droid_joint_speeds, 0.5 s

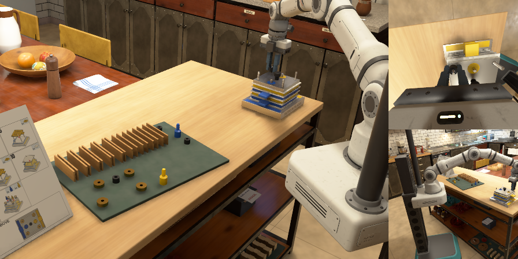R joints 10 63 51 1 66 51, 777 -122 129, 0 1 -100, -88 -48 -1, 19. Torso joints 550. Base. Camera -692 854 775, 80 -36 -48, -38 -92 5

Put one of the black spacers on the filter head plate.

[0.00, 0.02, 0.00, 0.00, -0.02, 0.00, 1.00, 0.000, 0.000, 0.000, 0.000]
